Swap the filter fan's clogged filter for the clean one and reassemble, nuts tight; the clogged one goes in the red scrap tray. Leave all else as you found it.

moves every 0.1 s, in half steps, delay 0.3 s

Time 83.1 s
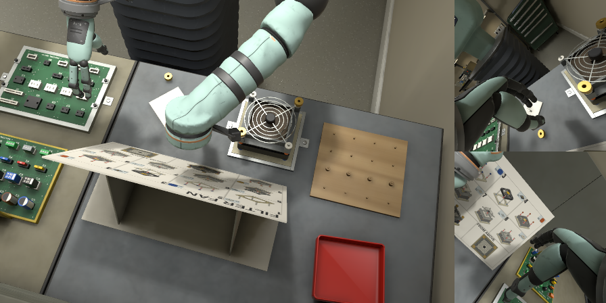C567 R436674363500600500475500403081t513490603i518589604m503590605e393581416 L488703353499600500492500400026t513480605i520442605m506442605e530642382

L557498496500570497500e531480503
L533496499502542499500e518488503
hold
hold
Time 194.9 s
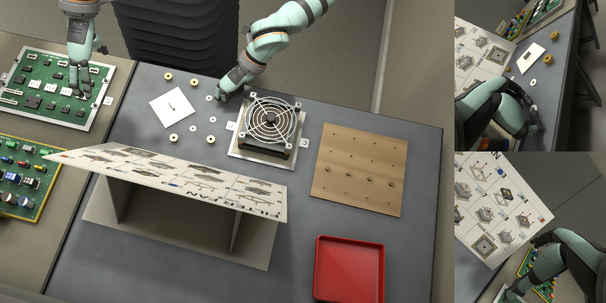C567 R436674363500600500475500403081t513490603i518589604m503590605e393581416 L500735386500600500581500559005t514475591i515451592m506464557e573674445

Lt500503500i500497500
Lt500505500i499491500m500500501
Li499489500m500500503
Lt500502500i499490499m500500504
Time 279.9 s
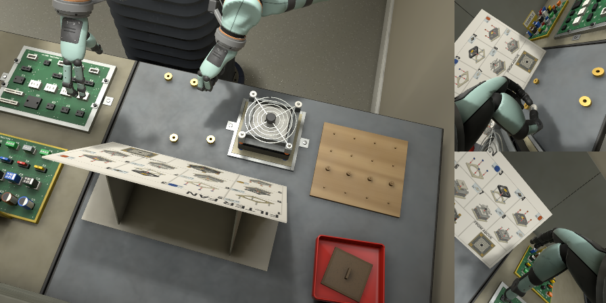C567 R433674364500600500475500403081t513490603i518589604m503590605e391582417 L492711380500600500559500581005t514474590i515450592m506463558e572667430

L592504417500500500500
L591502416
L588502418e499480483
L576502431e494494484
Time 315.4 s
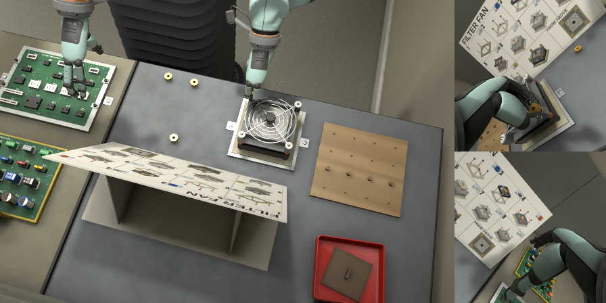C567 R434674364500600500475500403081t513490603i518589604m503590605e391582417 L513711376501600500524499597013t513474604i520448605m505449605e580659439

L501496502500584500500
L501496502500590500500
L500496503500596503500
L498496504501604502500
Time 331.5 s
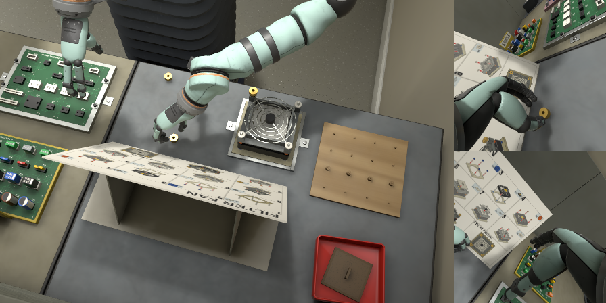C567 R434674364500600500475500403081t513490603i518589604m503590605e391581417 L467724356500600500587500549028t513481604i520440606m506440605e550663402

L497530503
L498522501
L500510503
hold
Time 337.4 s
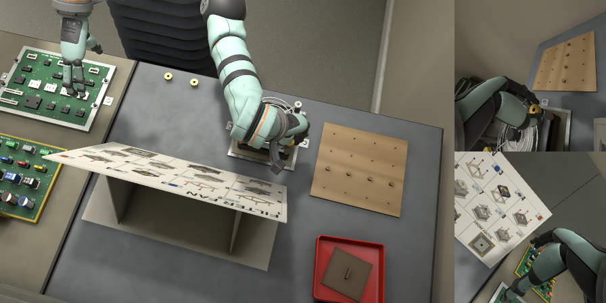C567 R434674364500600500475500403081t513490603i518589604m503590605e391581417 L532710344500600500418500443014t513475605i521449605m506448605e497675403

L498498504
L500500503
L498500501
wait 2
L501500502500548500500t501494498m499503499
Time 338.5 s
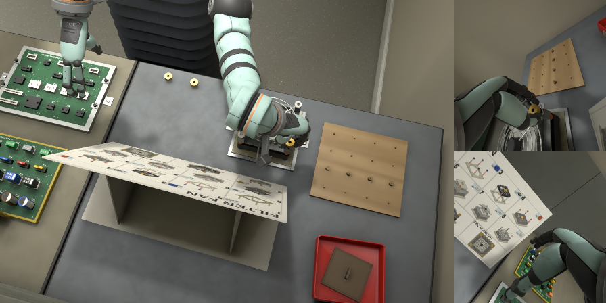C567 R433674364500600500475500403081t513490603i518589604m503590605e391581417 L532710343500600500403500475014t513475604i521450605m505448605e503683411

L500500503501620502500
L498500504501620502500e655460542
L498500504501620502500
L501500504501618502500
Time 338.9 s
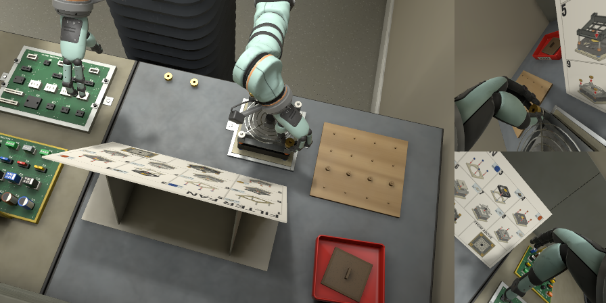C567 R433674364500600500475500403081t513490603i518589604m503590605e391582417 L532710343501600499420501561013t514475605i521451606m505449605e530691427

L501498504501618502500t498492498
L500498503500618503500e565436487
L500498503500618503500
L501498502498618501500e507464450
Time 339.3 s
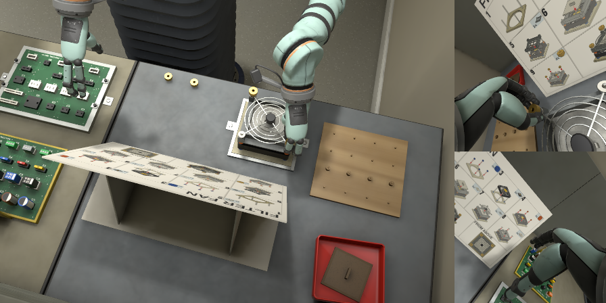C567 R434674364500600500475500403081t513490603i518589604m503590605e391582417 L532711344501600501498499600013t514474604i521450606m505448605e560680433

L501498502498618501500
L501498502501618502500
L500498500501618502500
L500498500500618500500
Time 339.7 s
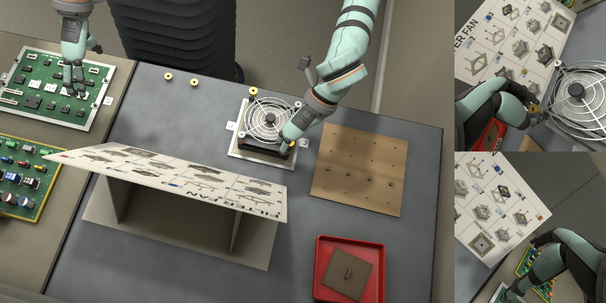C567 R434674364500600500475500403081t513490603i518589604m503590605e391582417 L532711344501600500577499564013t513475604i521450606m505448605e569669427

L498498501500618500500
L498498501500618500500t499494498i499503499
L498496501500620500500t500498500i500501500m500501500
L497496500500604497500t500501500i500499500m500499500
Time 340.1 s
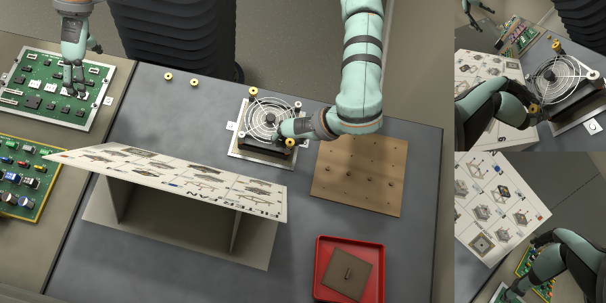C567 R434674364500600500475500403081t513490603i518589604m503590605e391582417 L532711344500600500598500481013t513474604i521450606m505448605e560662408

L496496501500520497500t500501500i500499500m500498500
L498496504500430497500t499502500i500499500m500498500
L502496506500392500500t500502500i500498500m500497500
L502496506498384501500t500502500i500497500m500497500
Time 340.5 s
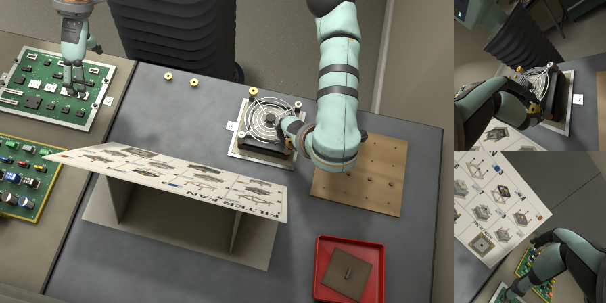C567 R434674364500600500475500403081t513490603i518589604m503590605e391582417 L532711344499600500551501414015t514475604i521449606m505448605e545654392

L501494504498382501500
L497494503500382500500t500501500i499496499
L496494501500382500500t500499500e552526590
L497494503498382501500t500499500i499498500
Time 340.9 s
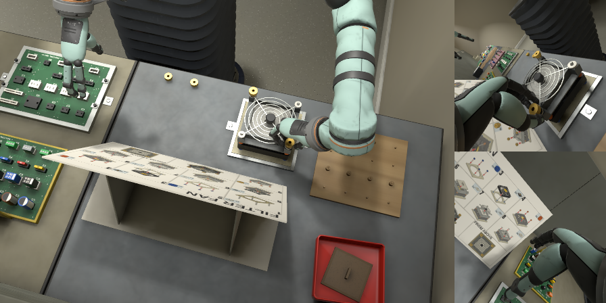C567 R434674364500600500475500403081t513490603i518589604m503590605e391581417 L532711344500600501594500465020t513478604i521447606m505445605e558659404

L500496503497382500500e533514574
L498496504497382500500
L497494503497384503500i500501500e491536539
L496496501497384503500
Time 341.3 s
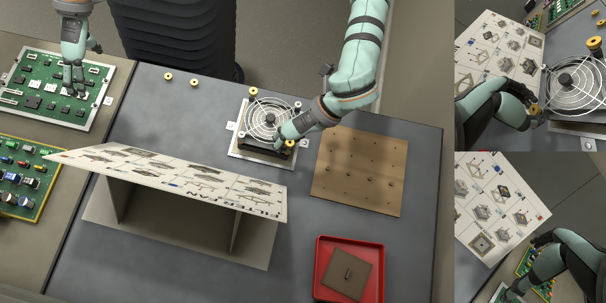C567 R433674364500600500475500403081t513490603i518589604m503590605e390582417 L532710344501600501586499551022t513478604i520443605m505444605e570664423

L496496501497382500500
L497494500497380497500e409574485
L498494501499380498500
L498496501499380498500
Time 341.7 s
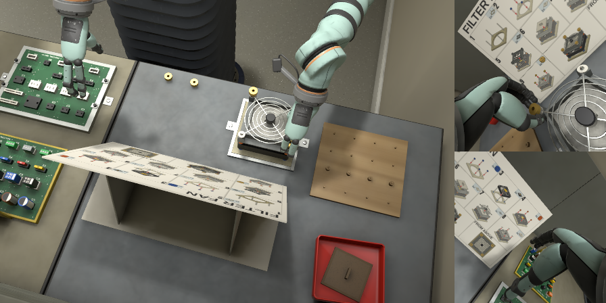C567 R434674364500600500475500403081t513490603i518589604m503590605e391582417 L532710344499600501515499599022t513478604i520443606m505444605e569671432

L498496501500380497500
L497496503500382497500t500497500i500504500m501503500
L497496503500382497500t500499500i500506500m501505500
L497496505502382496500i500506500m500505500
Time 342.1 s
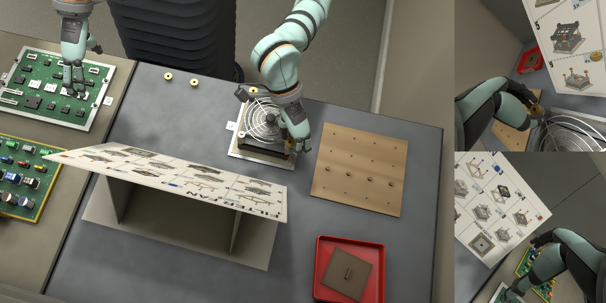C567 R434674364500600500475500403081t513490603i518589604m503590605e391582417 L532710343498600500432499573022t513478604i520443606m505444605e545687427

L498496504502382496500i500507500m500505500
L495496504503390497500t500499500i500507500m500505500e394418417
L491498505503434497500i500507500m500503500
L491498505503478497500t501497499i499504499m500502499
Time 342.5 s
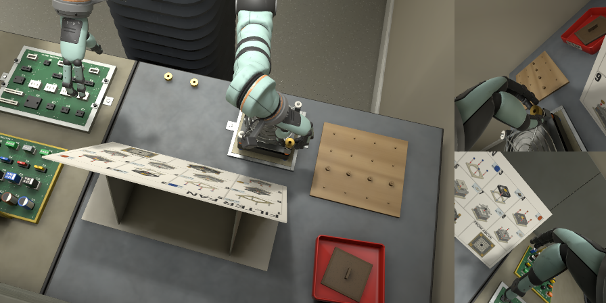C567 R433674364500600500475500403081t513490603i518589604m503590605e391581417 L532710343499600499400498492018t512478605i520448606m506448605e511686414

Lt501493499i498505498m499504498
Lt501490497i498505497m499505497
L493496504500510500500t501489497i498506497m499505497
L494496502500550500500t501486496i498508497m500507497
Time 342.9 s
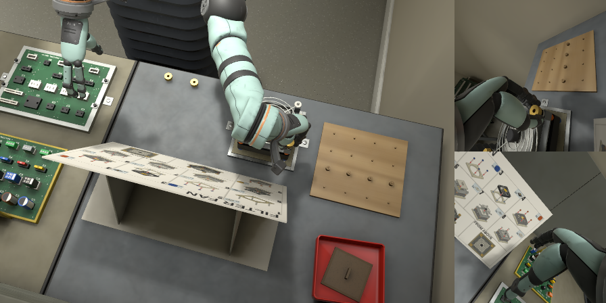C567 R434674364500600500475500403081t513490603i518589604m503590605e391581417 L532710344500600500418500443015t512478605i521453607m506449606e497675403

L494494502500594500500
L494494505500614500500e589572582
L495496504500618500500t500488497i498510496e618556578
L495498504500620500500t499488497
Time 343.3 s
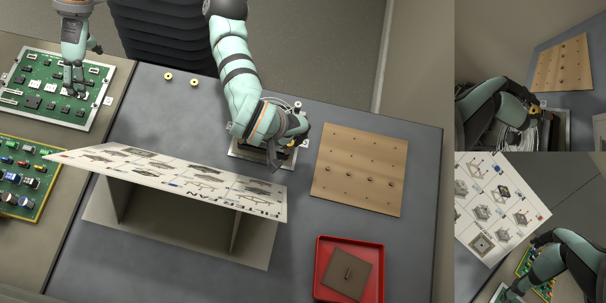C567 R434674364500600500475500403081t513490603i518589604m503590605e391581417 L532710343500600500410500457013t513476604i521452606m505450605e499679407

L495498504501618502500e650508560
L495496504501618502500
L495496504501618502500
L497496505500616503500
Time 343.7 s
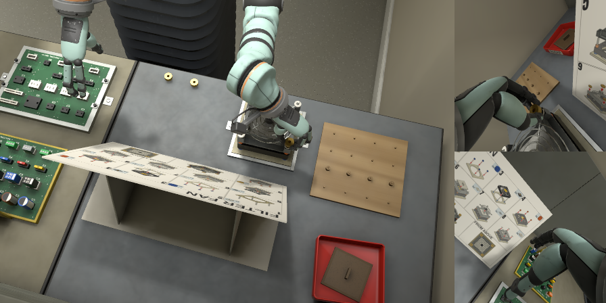C567 R434674364500600500475500403081t513490603i518589604m503590605e391581417 L532710344501600500410501543012t513475604i522452606m506449606e523691424

L498496504500616503500i497508497m499510496
L500496503500618503500
L501496502503616503500e562436484
L503496500501616502500
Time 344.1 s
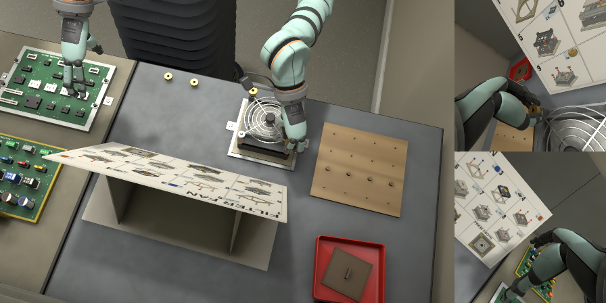C567 R434674364500600500475500403081t513490603i518589604m503590605e391581417 L531710344501600500477500597012t511474604i522453606m506447606e554684433

L503494500500616503500e506464448
L502494499500616503500
L502496499500616503500
L500494497501616502500t502487496i499505498
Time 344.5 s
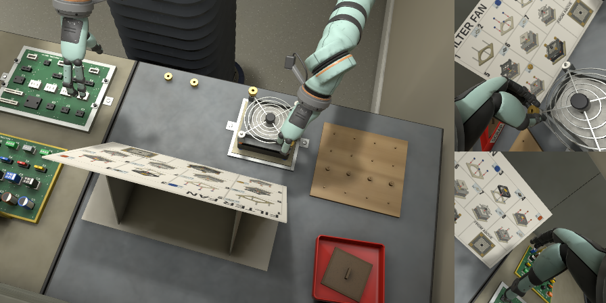C567 R434674364500600500475500403081t513490603i518589604m503590605e391582417 L531711344501600501562499579011t511475604i520454605m505448606e569670430

L500494497500618500500
L500494497500618500500
L497494497500616500500t500490497i499504499m500505498
L496494498499616498500t499496499i499502499m500502499
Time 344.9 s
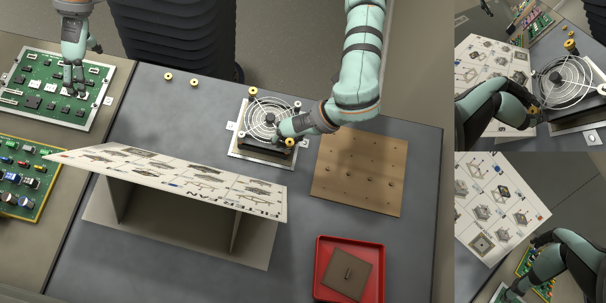C567 R434674364500600500475500403081t513490603i518589604m503590605e391582417 L531711345500600501600500502012t512476605i520455605m505450605e564663413

L496494498500602497500t499500500i499500500m500499500
L496494498500520497500t498501500i499500499m500498500
L496494501499430498500t498502500i500499499m500497500
L498494501500390500500t499502500i500499499m500497500
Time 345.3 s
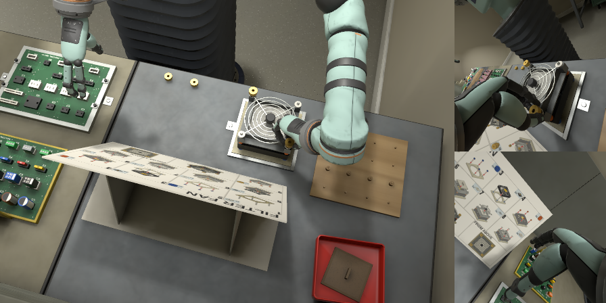C567 R434674364500600500475500403081t513490603i518589604m503590605e391582417 L532711344499600500565501424013t514477604i521453606m505451605e549656396

L501494502500382500500t499503499i500497499m500495500
L501494502500382500500i500497500
L501494502498382501500t500502500
L500494500497380500500t500499500i500495500m500498500
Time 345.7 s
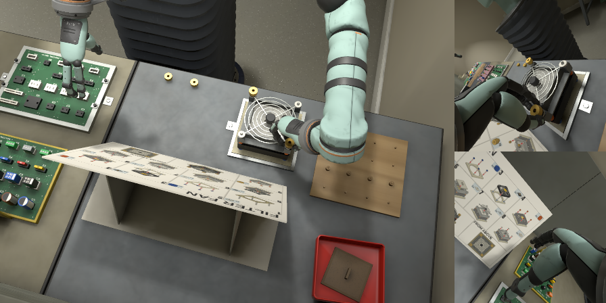C567 R434674364500600500475500403081t513490603i518589604m503590605e391581417 L531711344500600501583500444018t513480605i521451605m505448605e554658400

L500494500497380500500t500497500i499495500e542522585
L500494500498382501500t500496500
L498496501498382501500e512520555
L497496500497382500500
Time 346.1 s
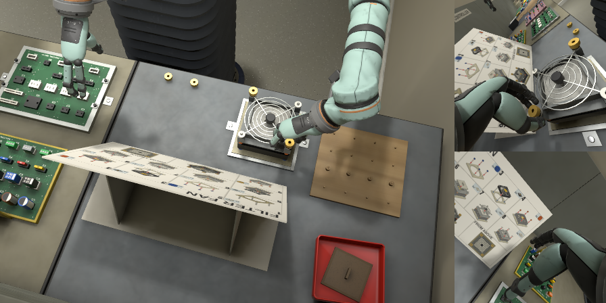C567 R434674364500600500475500403081t513490603i518589604m503590605e390581417 L531711344501600501595499530024t512482604i521447605m505444605e568663419

L499494498497382500500e463556521
L499494498497380500500
L500494497497380500500
L500492497497380497500m501501500
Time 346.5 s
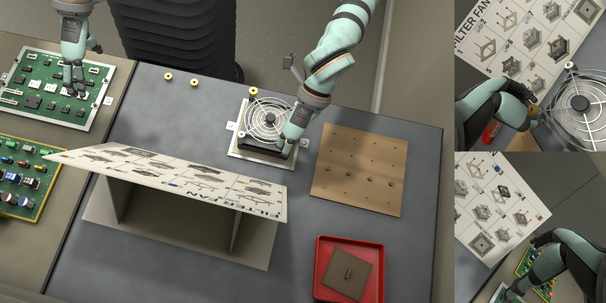C567 R434674364500600500475500403081t513490603i518589604m503590605e391581417 L531711344500600502537498593023t513478604i520443605m505443605e571668431

L500494500497380497500
L500494500499380496500
L501494502500380497500
L498494504500380497500
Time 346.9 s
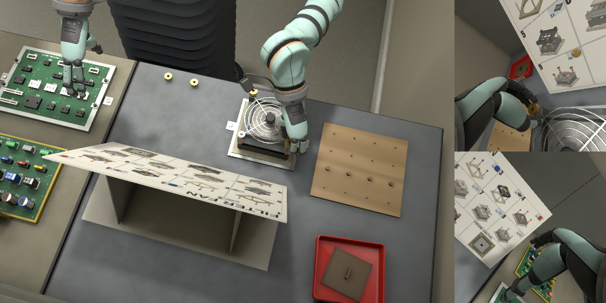C567 R434674364500600500475500403081t513490603i518589604m503590605e391582417 L531711344498600501451499587023t512478604i520443605m505443605e554683429

L495496504502380496500t500498500i500501500m500503500
L497496503503382497500t500496500i500503500m500505500
L495496504503390497500t500496500m500505500e395420418
L492498506503434497500t500501500i500503500m500505500
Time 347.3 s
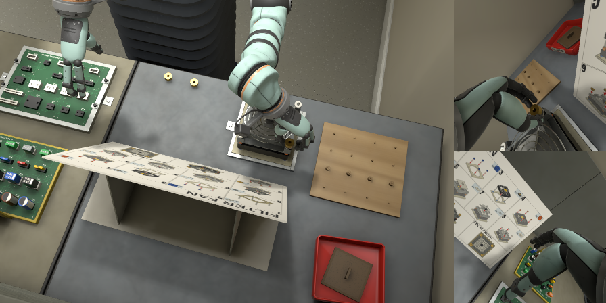C567 R434674364500600500475500403081t513490603i518589604m503590605e391581417 L532710344498600499400498504022t512478604i520443605m506444605e511687415

L491498505503478497500t501501500i500503501m500501500
Li500503501
Lt501496500i500500499m499503499
Lt501491498i499502498m499505498
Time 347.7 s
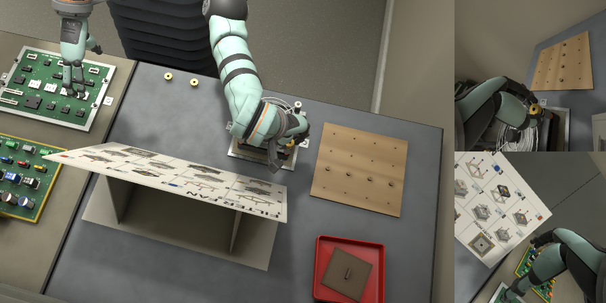C567 R433674364500600500475500403081t513490603i518589604m503590605e391582417 L532710344499600500416499445017t512476605i520446605m506447606e498676404

Lt501486496i499504498m499507497
L497496503500508500500t501487496i499505499m500507497
L501494502499548498500i499506499m500508497
L503494503499592498500i499507498
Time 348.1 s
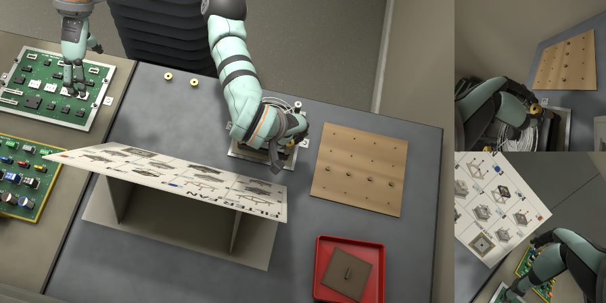C567 R434674364500600500475500403081t513490603i518589604m503590605e391581417 L531710344500600500417500444015t513475605i520447605m505449605e497676403

L503494503500614500500
L501494502500618500500
L498496501500620500500e638532567
L497496500501620502500
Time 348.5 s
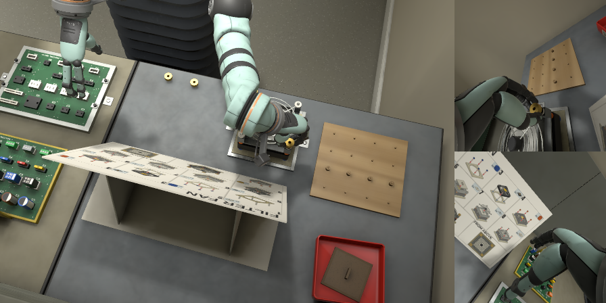C567 R433674364500600500475500403081t513490603i518589604m503590605e391581417 L531710344501600500403501476013t513474604i520447605m505449605e503684412

L496496501501618502500e656480549
L494494502500618503500
L494496502500620503500
L494496502501620502500
